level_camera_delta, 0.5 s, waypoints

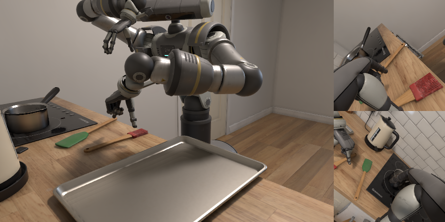R -171 54 963, 0 100 0, -72 0 -69, 81, tips 13 -10 103, 18 89 104, 3 90 105, -11 90 102, -24 88 86. L -136 244 720, -3 100 9, 73 8 -68, 61, tips 13 11 103, 13 -89 104, 5 -37 63, -8 -33 56, -18 -32 51. Camera 307, -1 29 96, 100 3 0

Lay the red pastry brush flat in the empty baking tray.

R500500500 L491507490489509497501t500498501i500501501m500500500r500500500l500500500
